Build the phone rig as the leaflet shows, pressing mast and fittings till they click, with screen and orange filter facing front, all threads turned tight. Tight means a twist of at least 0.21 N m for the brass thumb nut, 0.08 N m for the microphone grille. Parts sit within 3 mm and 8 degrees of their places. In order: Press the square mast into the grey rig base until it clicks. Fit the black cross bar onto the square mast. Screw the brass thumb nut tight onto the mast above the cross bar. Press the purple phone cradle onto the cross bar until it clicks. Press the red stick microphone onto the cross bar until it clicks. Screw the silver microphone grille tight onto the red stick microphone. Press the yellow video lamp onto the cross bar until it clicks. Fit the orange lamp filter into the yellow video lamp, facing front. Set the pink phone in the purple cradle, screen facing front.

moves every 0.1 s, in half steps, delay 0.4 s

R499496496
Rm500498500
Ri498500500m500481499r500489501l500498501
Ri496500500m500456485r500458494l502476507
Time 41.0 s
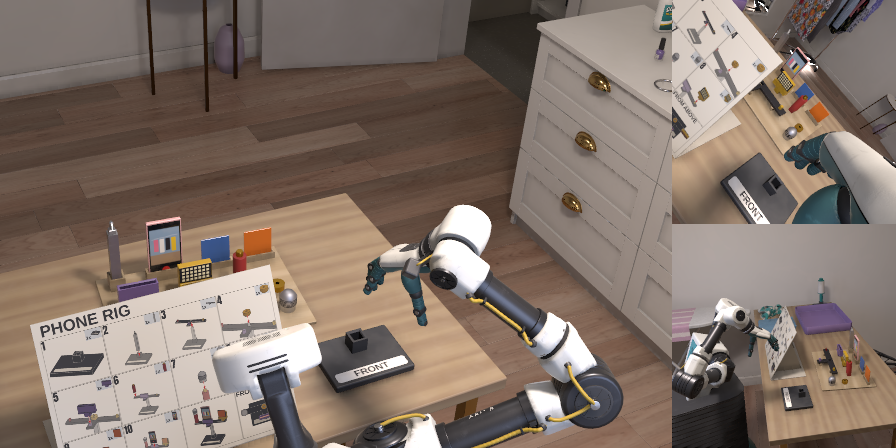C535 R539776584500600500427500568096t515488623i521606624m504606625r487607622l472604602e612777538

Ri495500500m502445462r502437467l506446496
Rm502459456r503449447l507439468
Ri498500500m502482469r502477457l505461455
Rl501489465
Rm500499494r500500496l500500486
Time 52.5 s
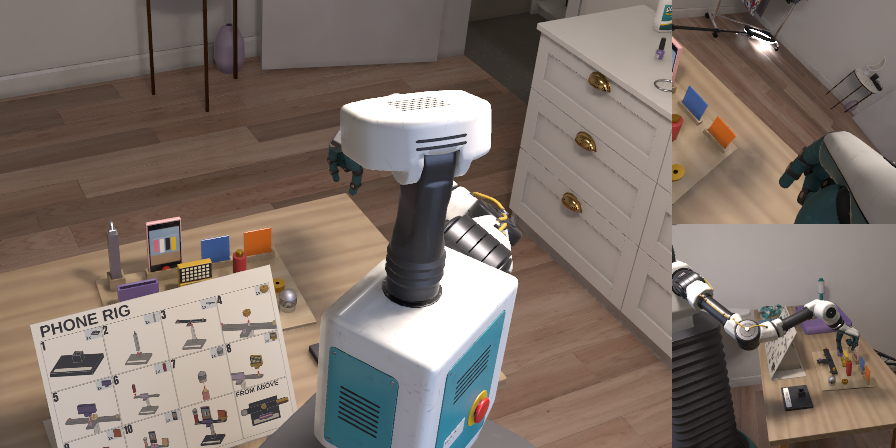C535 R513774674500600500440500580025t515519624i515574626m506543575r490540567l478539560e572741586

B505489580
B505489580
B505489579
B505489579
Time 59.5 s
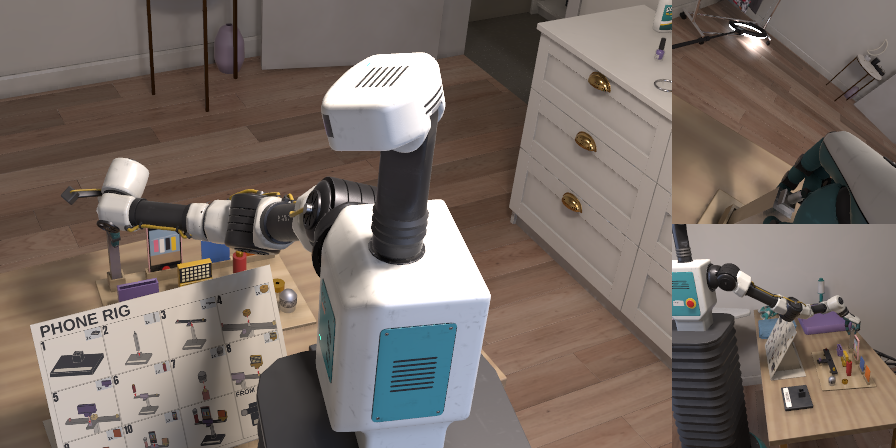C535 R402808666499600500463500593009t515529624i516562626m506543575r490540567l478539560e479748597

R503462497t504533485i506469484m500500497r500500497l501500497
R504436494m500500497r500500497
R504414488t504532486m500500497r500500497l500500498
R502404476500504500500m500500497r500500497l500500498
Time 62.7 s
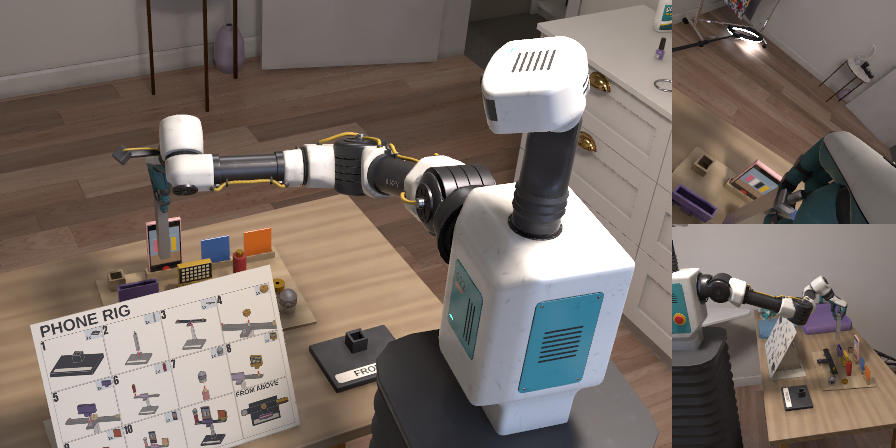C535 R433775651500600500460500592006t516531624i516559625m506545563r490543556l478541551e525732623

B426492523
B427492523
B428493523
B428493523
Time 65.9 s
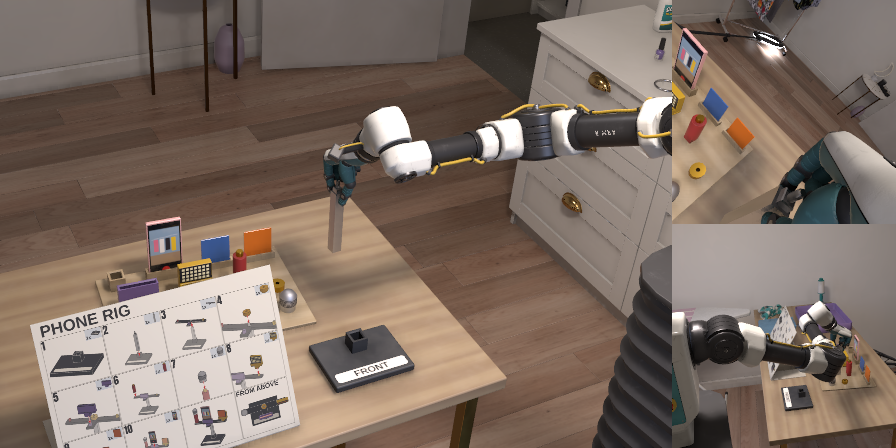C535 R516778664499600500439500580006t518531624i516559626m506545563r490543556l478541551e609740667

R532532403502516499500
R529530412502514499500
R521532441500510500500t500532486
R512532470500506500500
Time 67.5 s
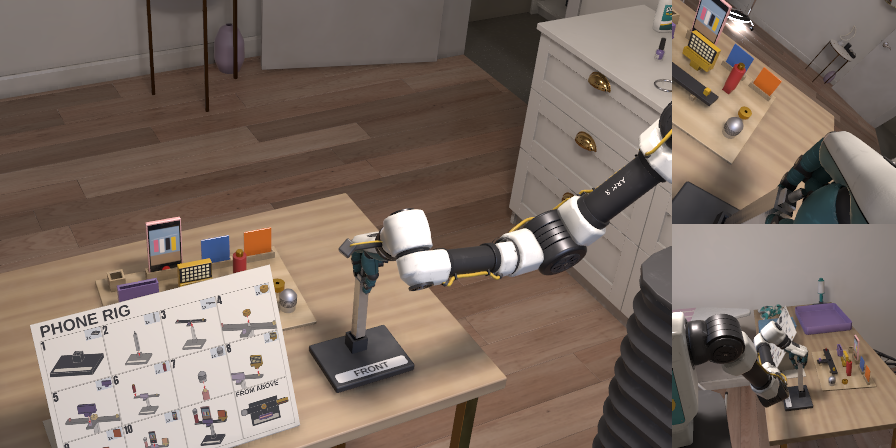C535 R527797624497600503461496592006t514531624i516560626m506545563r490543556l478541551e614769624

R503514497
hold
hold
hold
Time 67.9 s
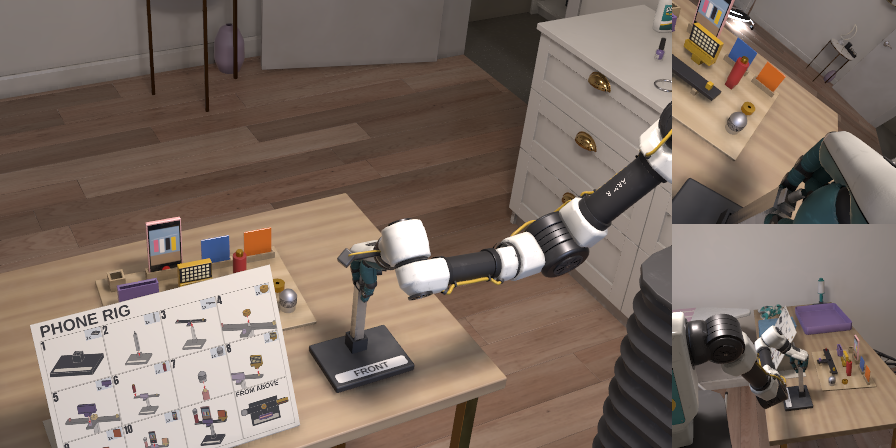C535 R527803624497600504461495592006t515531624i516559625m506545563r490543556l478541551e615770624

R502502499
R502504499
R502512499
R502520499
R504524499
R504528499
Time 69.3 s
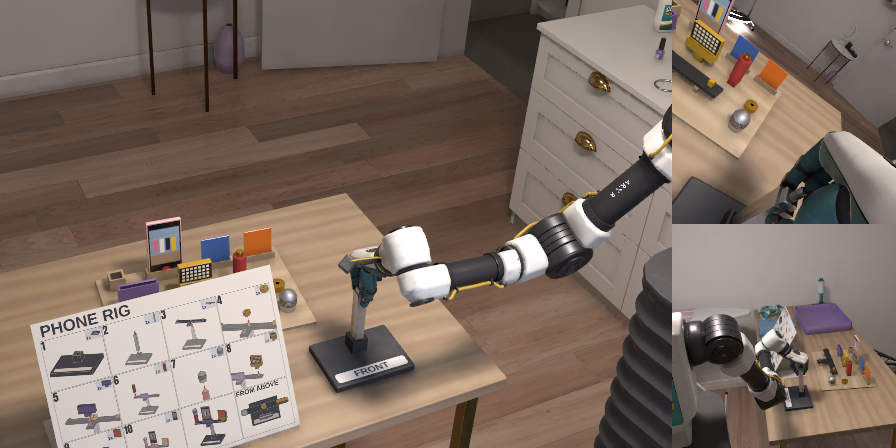C535 R527806624496600504461495592006t515532623i516560625m506545563r490543556l478541551e615770623

R503492497t503525491i505475489
R502496499t501508498i502491497
Rt500499500i500501500
R502492499t500497500i500503500
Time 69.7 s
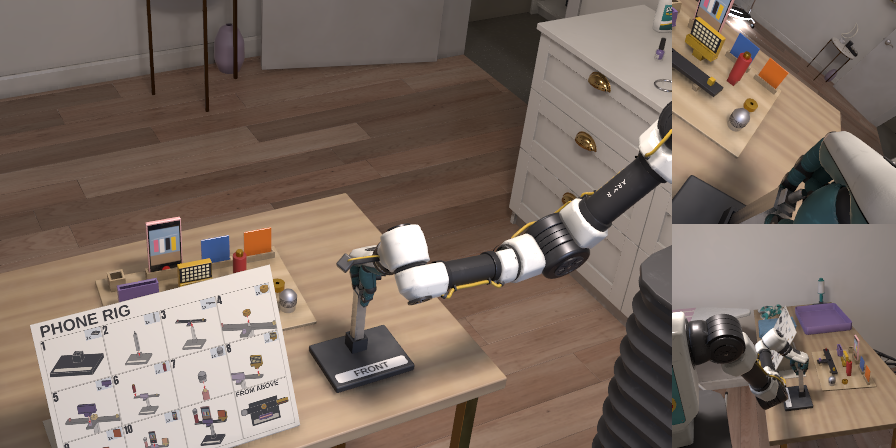C535 R527805624497600503461496592006t515531624i516559625m506545563r490543556l478541551e615770623

R502472499t500495500i499504500
R502446499t500483500i499517499m500498503r500498504l500500503
R499420503t500474500i499529499m500497505r500499504l500499503
R492404507500496500500t500467500i499534499m500499507r500498507l501498506
R470410524499488498500t501474499i501525499m500500506
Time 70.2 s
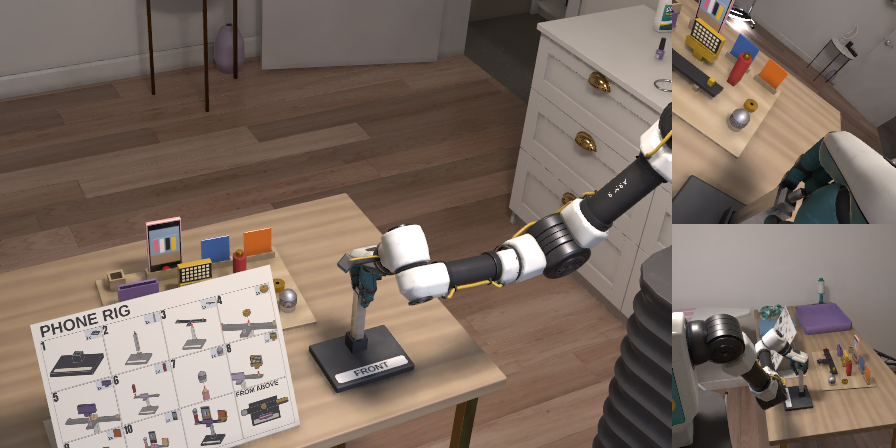C535 R527805624497600503461496592009t515529624i516562626m506545563r490543556l478541551e615770623

R450432538499480498500t500484498i501515498m500501506r500500503l500500503
R435470550499474498500r500500502l500500502
R434506552500472500500r500500502
R445516542500478500500
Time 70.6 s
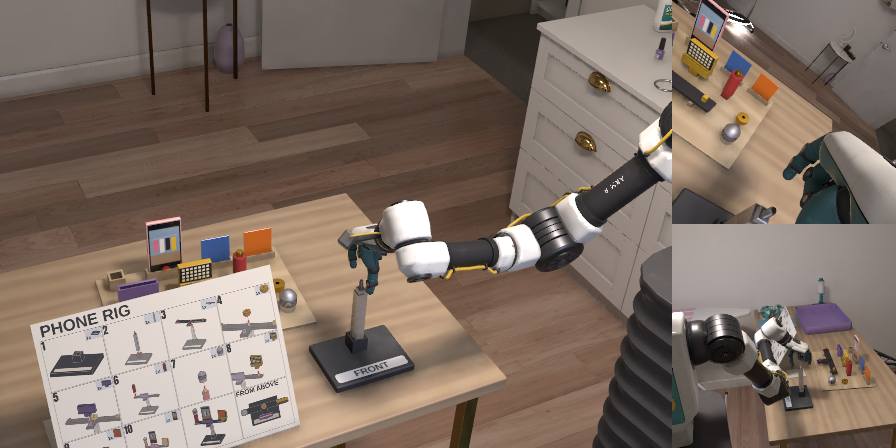C535 R526790625496600503460495591048t515503625i514591626m506542568r490541560l478540555e611767626

R466512528501486502500l501500501
R483506513501492502500r500500501
hold
hold
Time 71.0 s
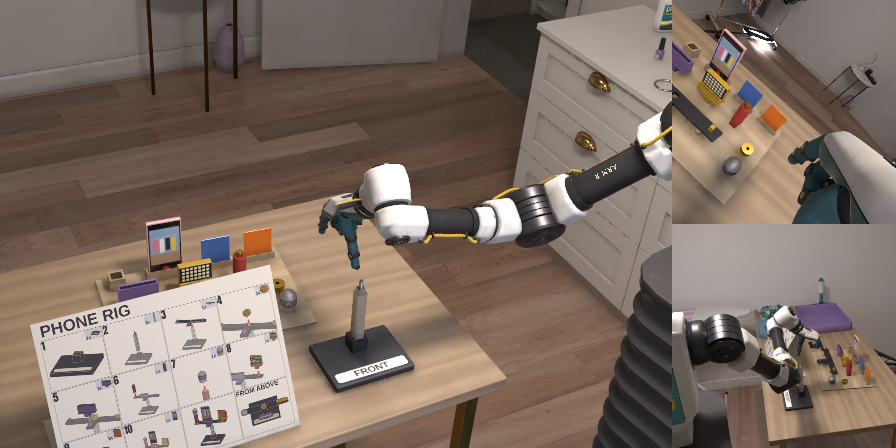C535 R513784635498600502444497583072t515488623i515606624m506543574r490540565l478539559e604759632

hold
hold
hold
R502498499
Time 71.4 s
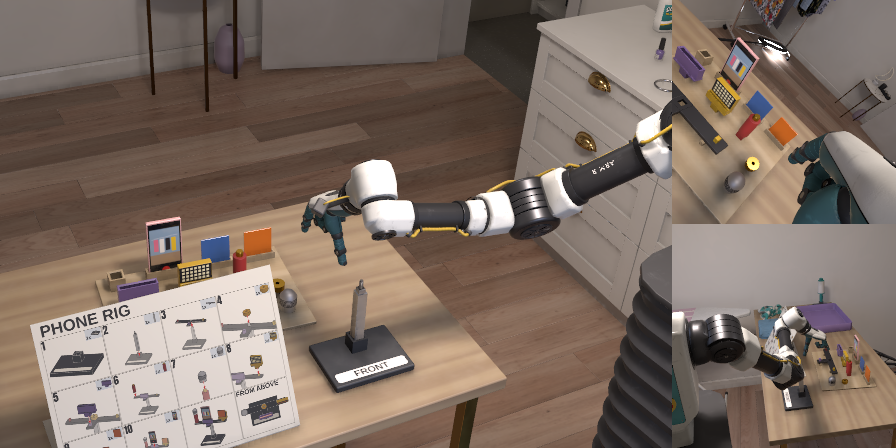C535 R508786638498600502439497579072t515487623i515606624m506543574r490540566l479539559e602757634

hold
R502498499
hold
hold
R504496499
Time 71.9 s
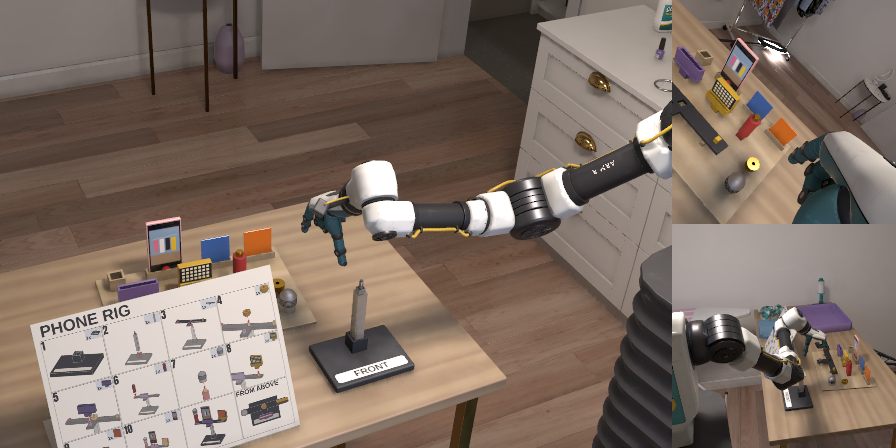C535 R508786638497600502439497579072t515487623i515606624m506543574r490540566l479539560e603758634

hold
B498499502
B496497504
B494495505
B492493507
B490492509
B488490511
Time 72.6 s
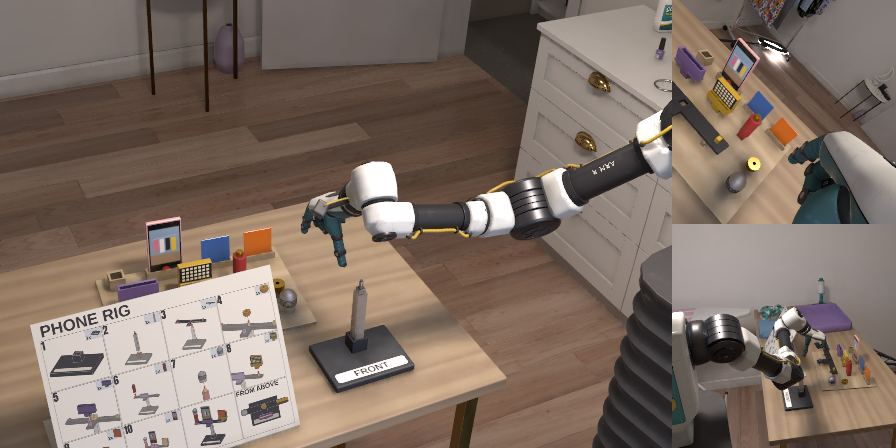C535 R508786638497600502439496579072t515487623i515606624m506543574r490540566l479539560e603758634

B486488513
B484487514
B482486516
B480484518
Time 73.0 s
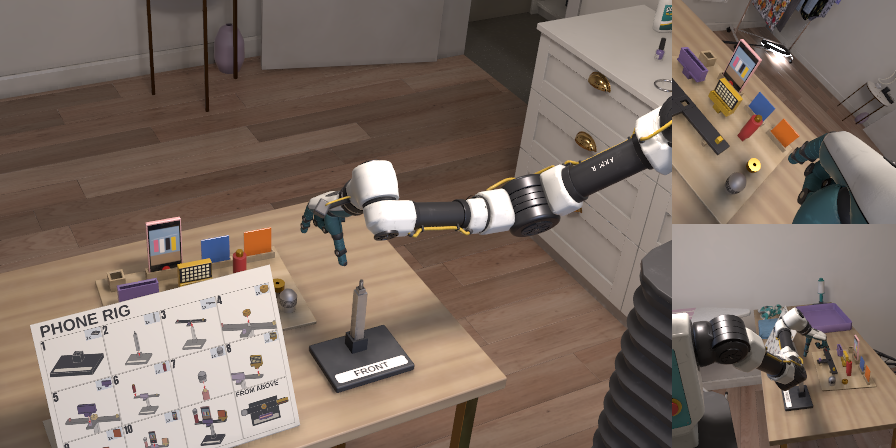C535 R508786639497600502437497577072t515487623i515606624m506543574r490540566l479539560e603758636

B478482520
B477481521
B475480522
B474479523
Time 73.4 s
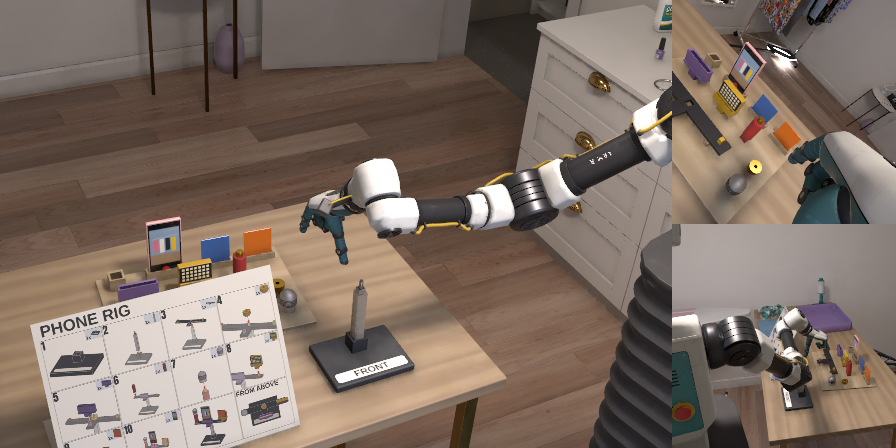C535 R508786639497600502433497574072t515487623i515606624m506543574r490540566l479539560e603758641

B472477525
B471475527
B469474529
B468474529
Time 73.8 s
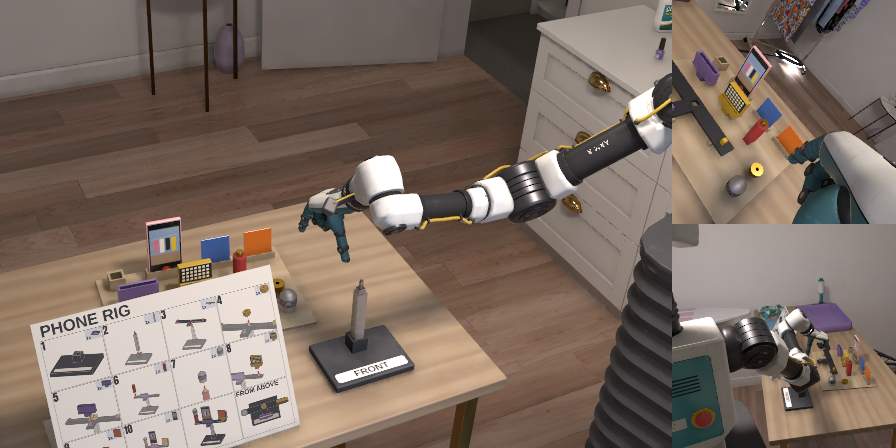C535 R508786641497600502429497570072t515487623i515606624m506543574r490540566l479539560e602758648

B467473530
B466472531
B465470532
B464470533
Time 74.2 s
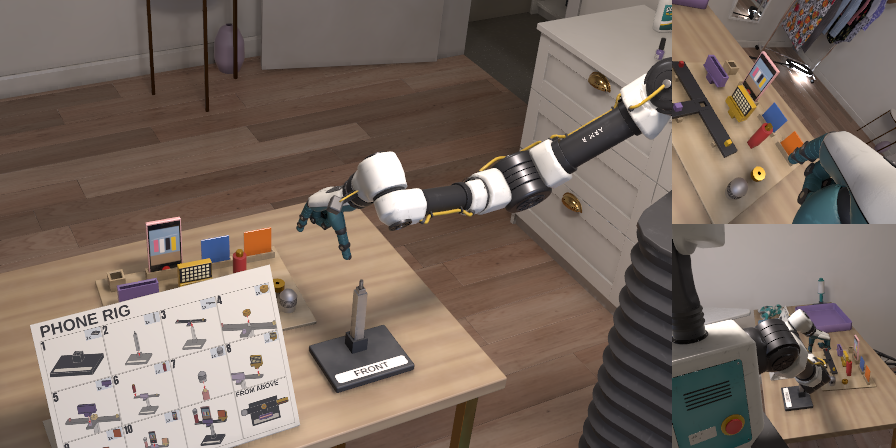C535 R508786642497600502423497564072t515487623i515606624m506543574r490540566l479539560e601758656

B464469534
B462468535
B462468534
B462468534
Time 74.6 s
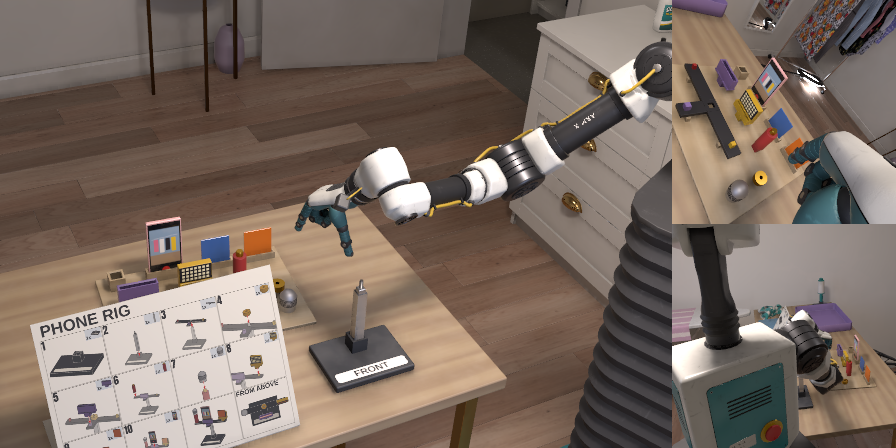C535 R508786643497600501418496556072t515487623i515606624m506543574r490540566l479539560e599758666

B462468535
B461467536
B461467537
B461467536
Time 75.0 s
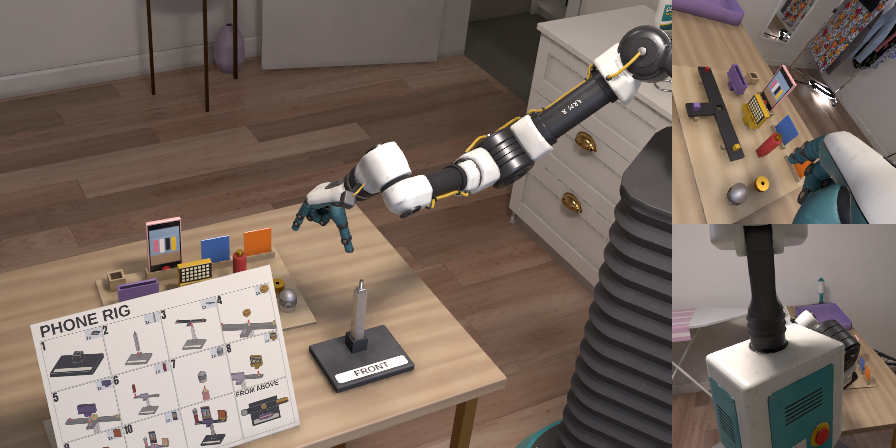C535 R507786645497600501412497548072t515487623i515606624m506543574r490540566l479539560e596758677

B461467535
B462468535
B461467536
B461467536
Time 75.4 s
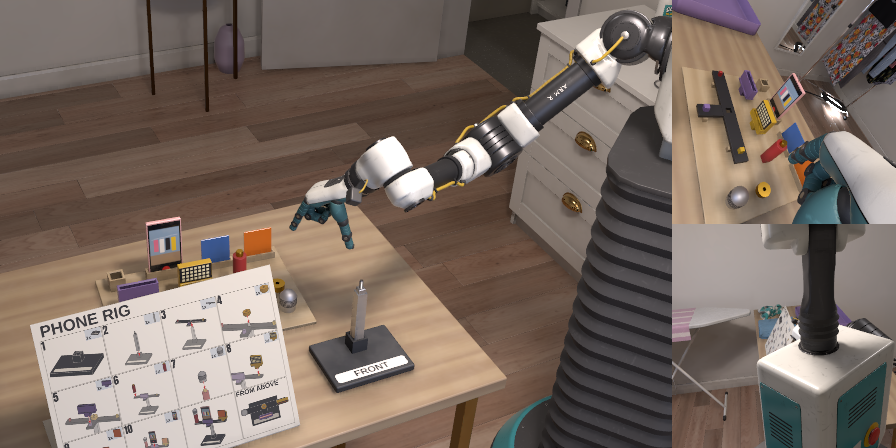C535 R507786646496600501407497538072t515487623i515606624m506543574r490540566l479539560e592758688

B462468535
B463469534
B463469534
B464470533
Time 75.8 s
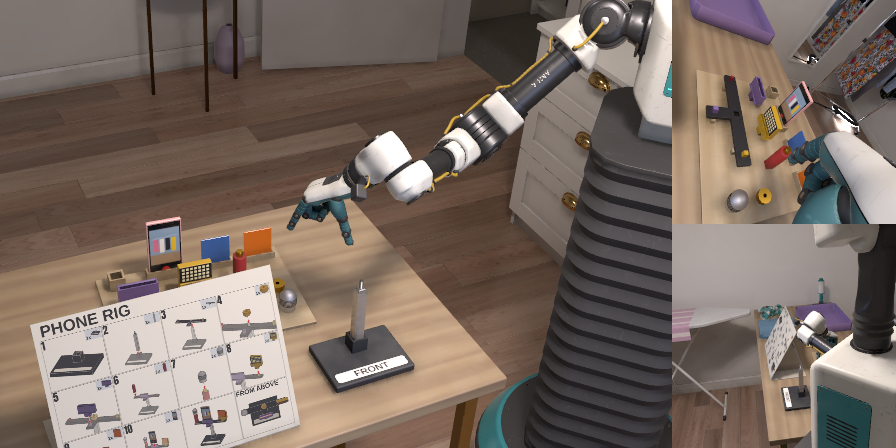C535 R506786647496600500404496528072t515487623i515606624m506543574r490540566l479539560e586758698

B466471531
B466472531
B467473530
B469474529
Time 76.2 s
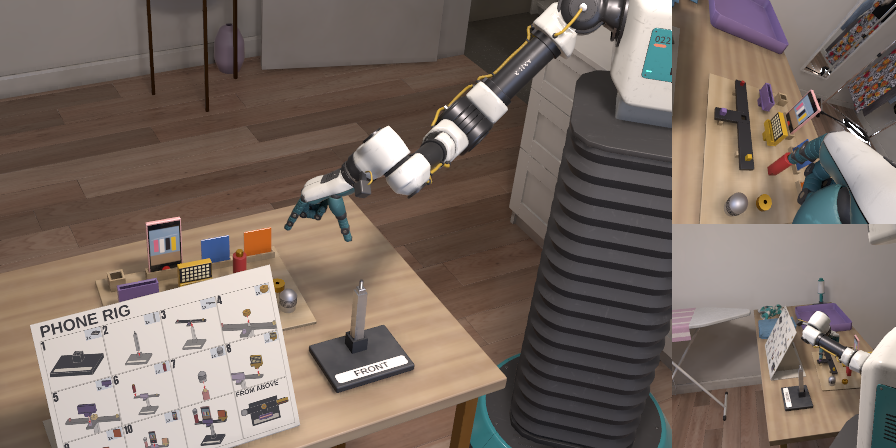C535 R505786649496600500402497518072t515487623i515606624m506543574r490540566l479539560e579758708

B470474528
B471476526
B472477525
B474479524
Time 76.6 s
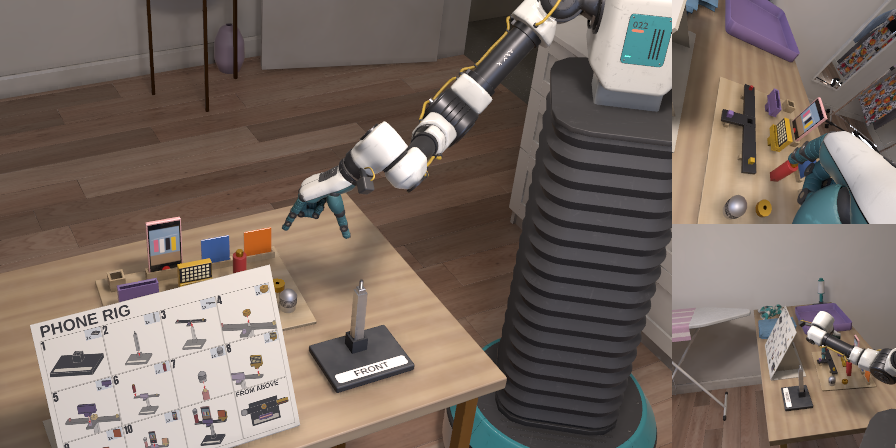C535 R504786650496600499400496509072t515487623i515606624m506543574r490540566l479539560e573758715

B476480523
B477481521
B479483519
B481484517
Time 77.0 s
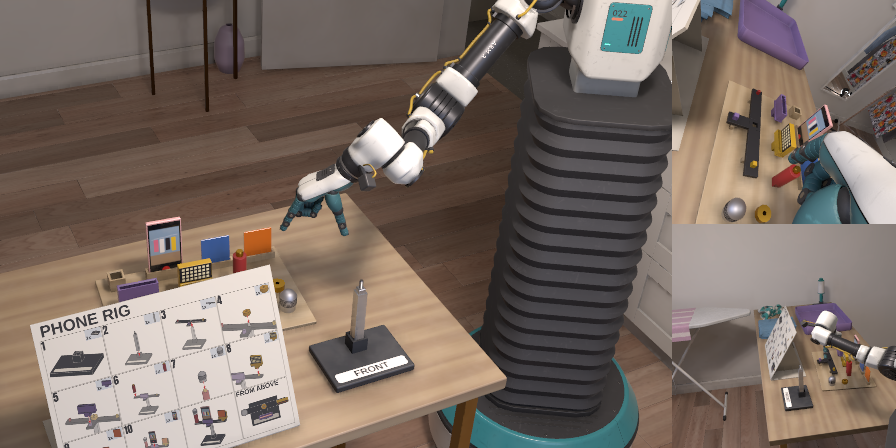C535 R503786651497600499400497501072t515487623i515606624m506543574r490540566l479539560e566758722

B483486515
B484487514
B486489513
B488491511
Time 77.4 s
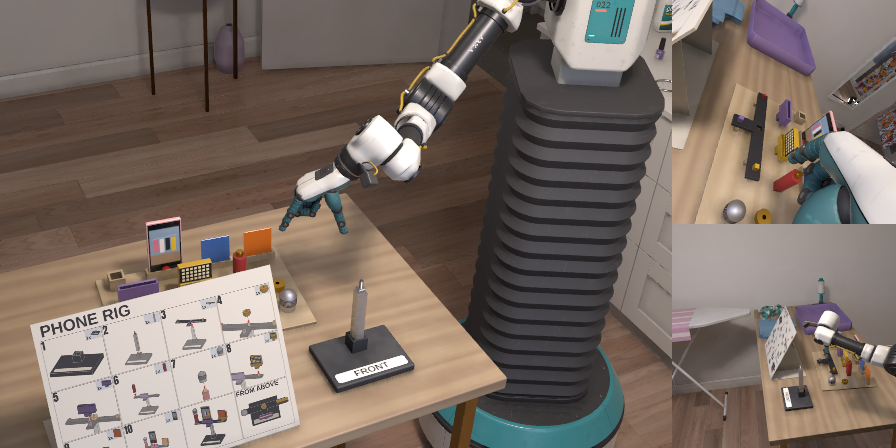C535 R503786651497600499400497495072t515487623i515606624m506543574r490540566l479539560e561758726

B490492509
B492494507
B495496505
B497497503
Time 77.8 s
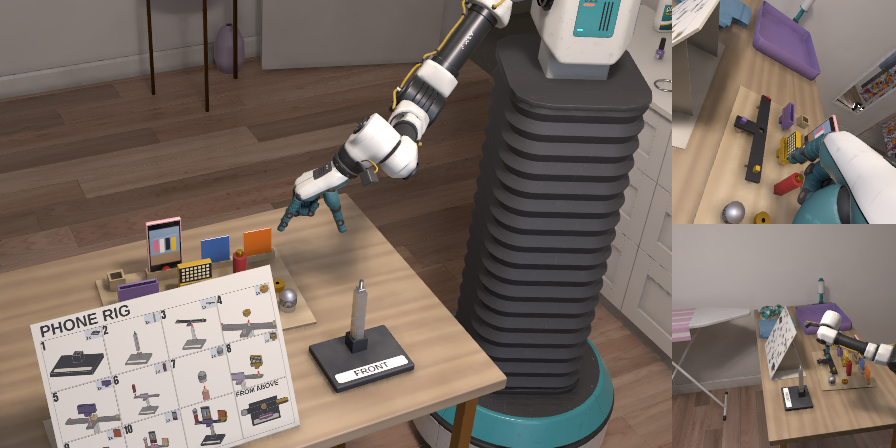C535 R502786652497600499401497491072t515487623i515606624m506543574r490540566l479539560e557758729

hold
B498499501
B497498502
B495496505
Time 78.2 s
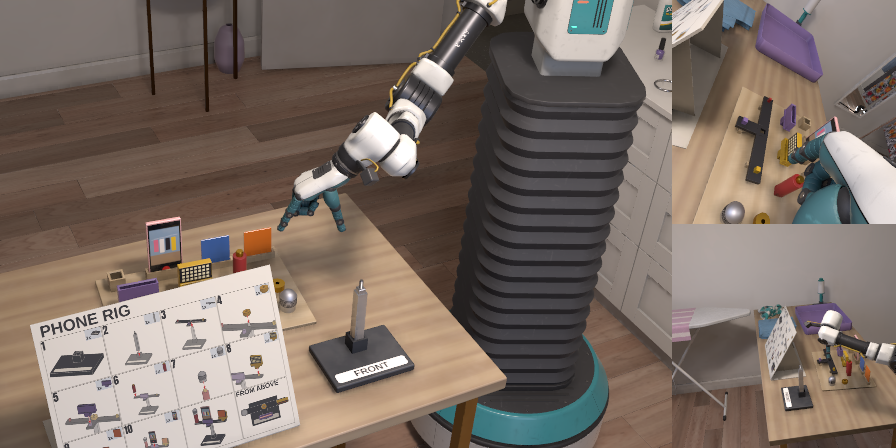C535 R502786652497600499401497489072t515487623i515606624m506543574r490540566l479539560e555758730

B493495507
B491493508
B489491510
B487489512
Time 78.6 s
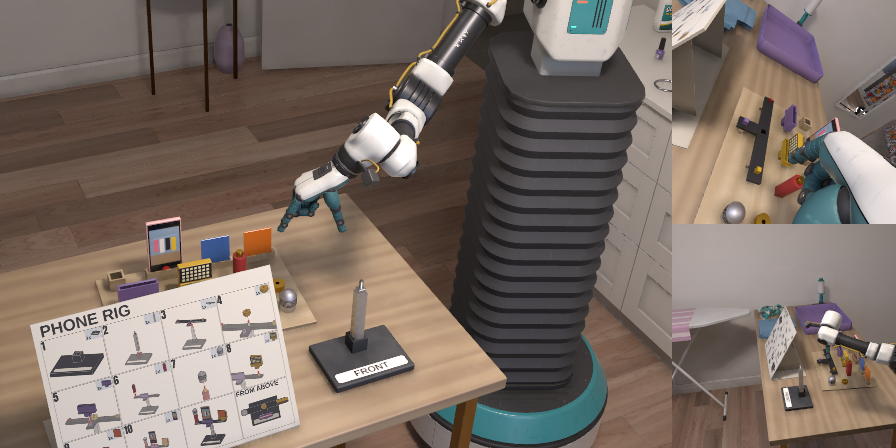C535 R502786652497600499401496488072t515487623i515606624m506543574r490540566l479539560e555758731

B486488514
B484487515
B481485517
B479484519
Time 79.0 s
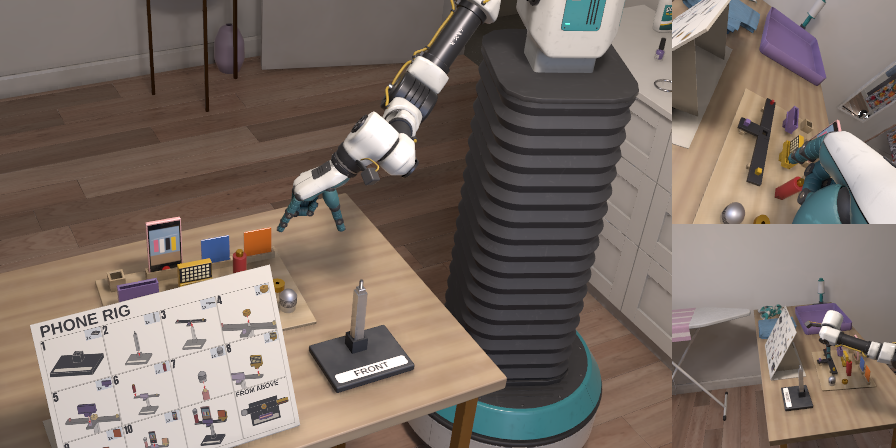C535 R502786652497600499401497485072t515487623i515606624m506543574r490540566l479539560e552758732

B478482521
B477480522
B475479524
B473478525
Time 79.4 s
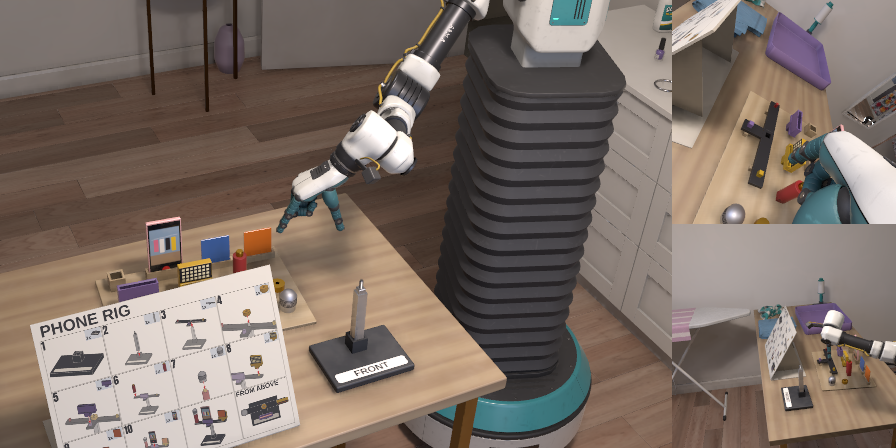C535 R502786652497600499402496481072t515487623i515606624m506543574r490540566l479539560e548758734

B472477526
B471476527
B468474530
B468474530
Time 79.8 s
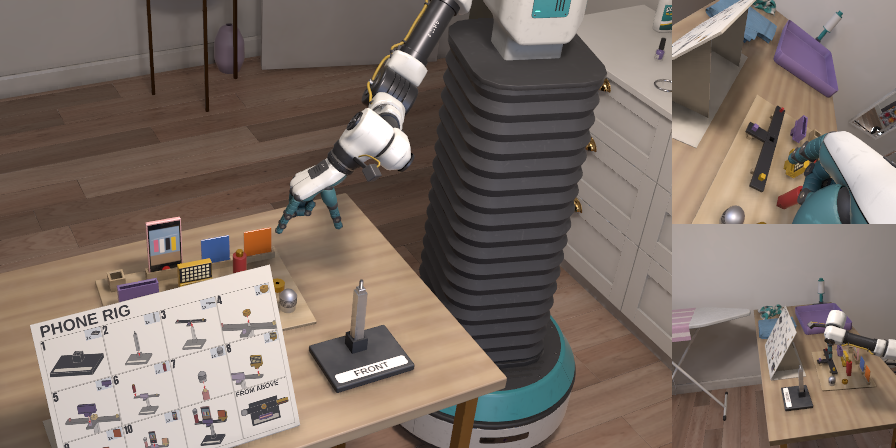C535 R501786652497600498404497474072t515487623i515606624m506543574r490540566l479539560e542758737

B467473531
B466472532
B464470534
B464469534
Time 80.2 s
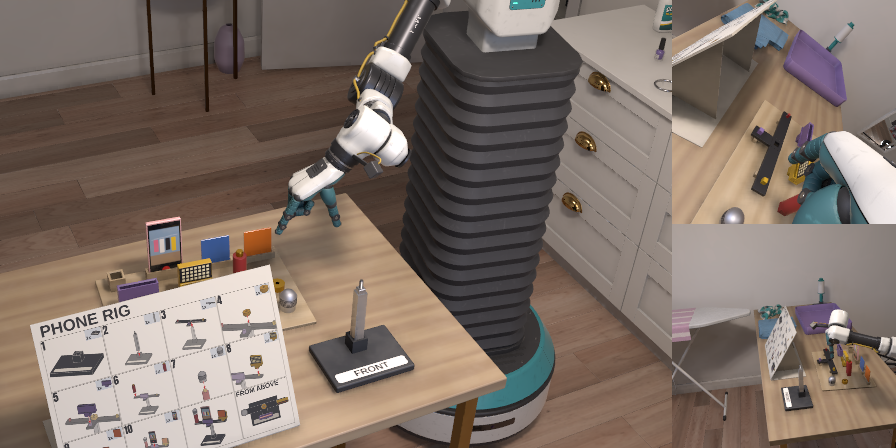C535 R500786653497600498406496466072t515487623i515606624m506543574r490540566l479539560e534758741

B464469534
B463469535
B462468536
B461467537
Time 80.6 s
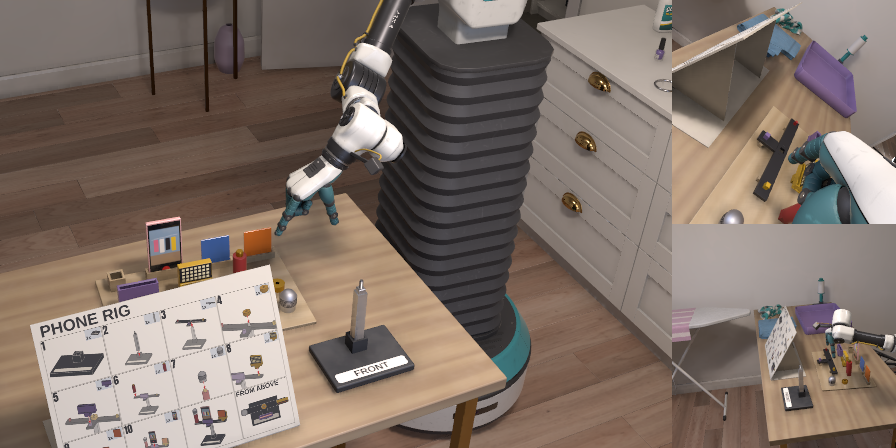C535 R500786653497600498410496457072t515487623i515606624m506543574r490540566l479539560e525758744

B461467537
B461468536
B461467537
B461467537
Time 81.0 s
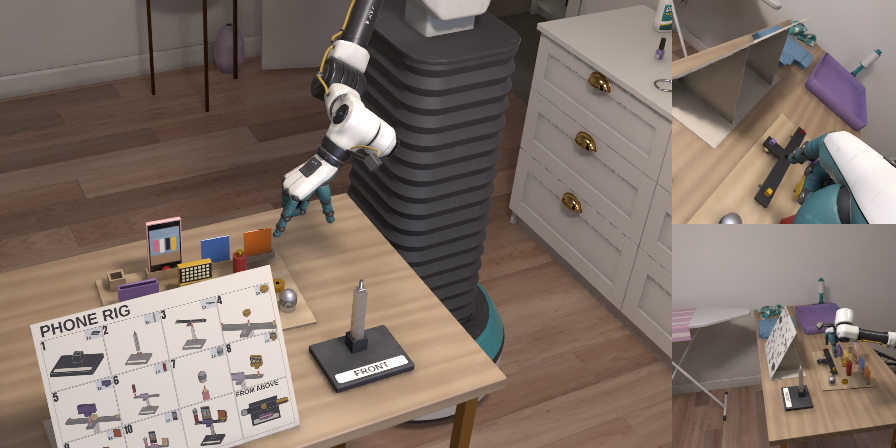C535 R499786653497600497415496447072t515487623i515606624m506543574r490540566l479539560e514758746

B462468537
B461468537
B461468537
B462468536
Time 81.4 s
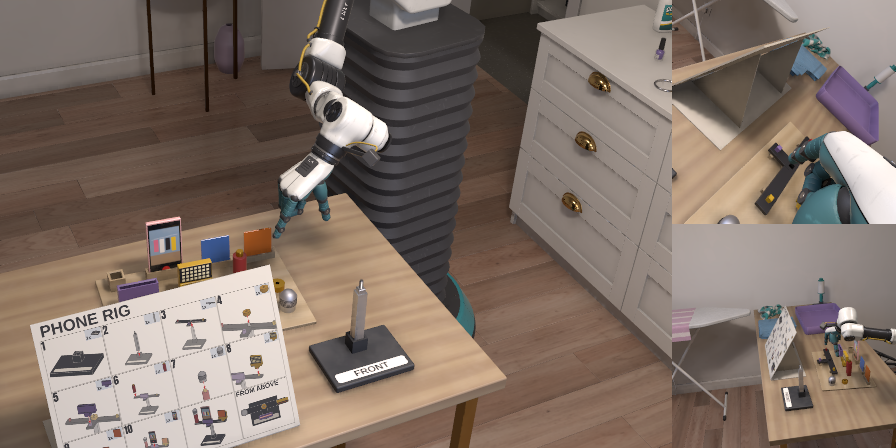C535 R497786653498600497421496438072t515487623i515606624m506543574r490540566l479539560e503758748

B462468536
B463469535
B464470533
B465471533
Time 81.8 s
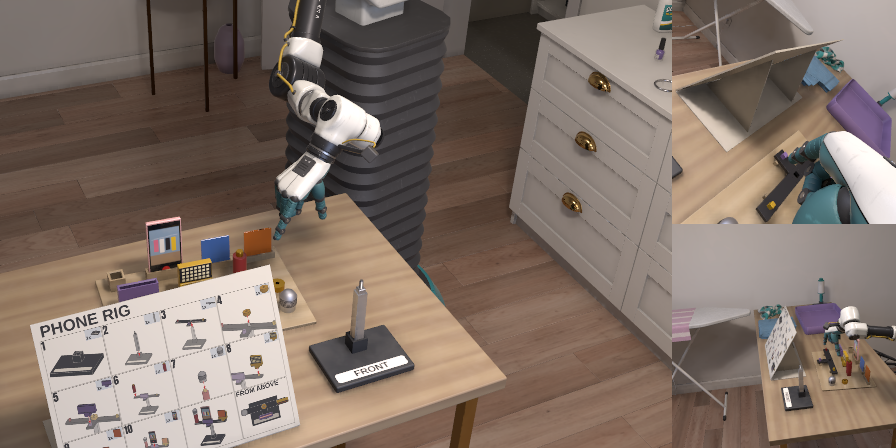C535 R497786653498600497429496430072t515487623i515606624m506543574r490540566l479539560e492758748

B466471533
B467472532
B468473530
B469474529
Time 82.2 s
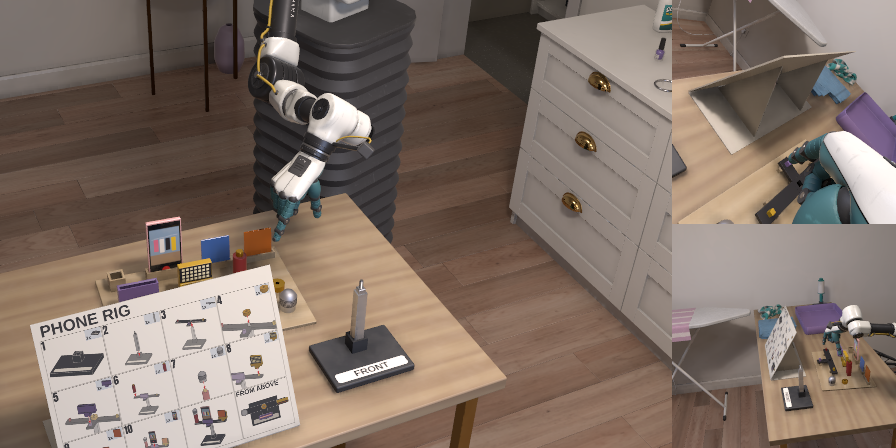C535 R495786653498600497436497423072t515487623i515606624m506543574r490540566l479539560e481758746

B469475528
B471477527
B473478526
B475479524
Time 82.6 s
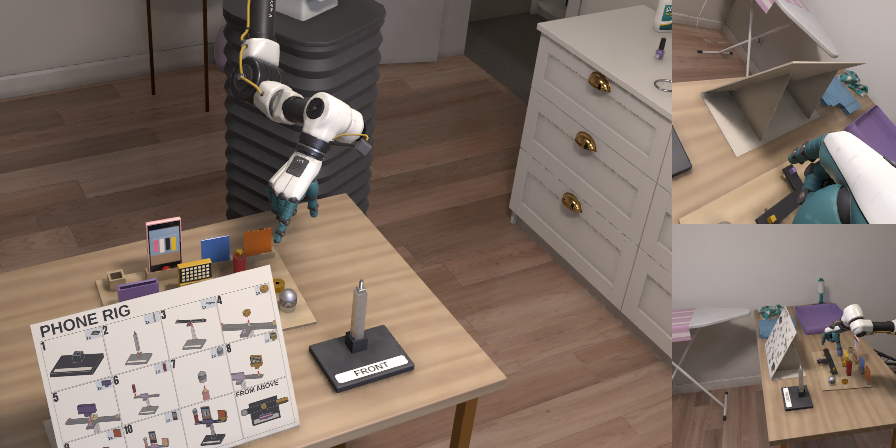C535 R495786653499600497444497417072t515487623i515606624m506543574r490540566l479539560e471758744

B476480522
B477482521
B480484519
B481485518
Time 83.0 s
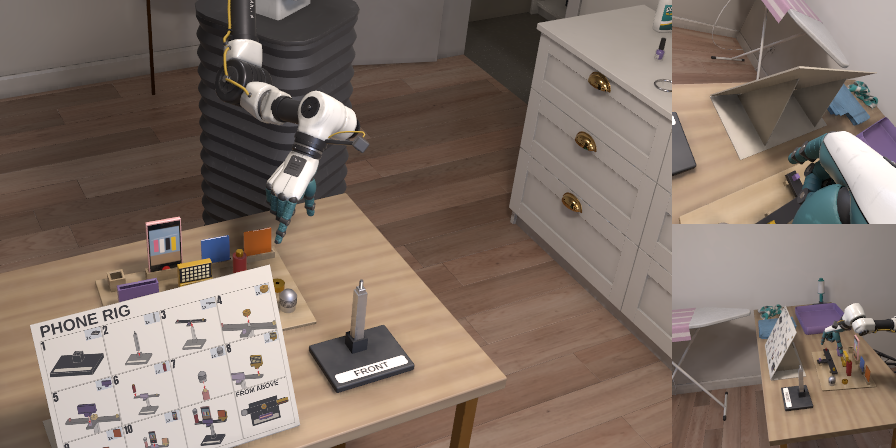C535 R494786653499600496450496413072t515487623i515606624m506543574r490540566l479539560e463758742

B483486516
B485487514
B487489512
B489491510
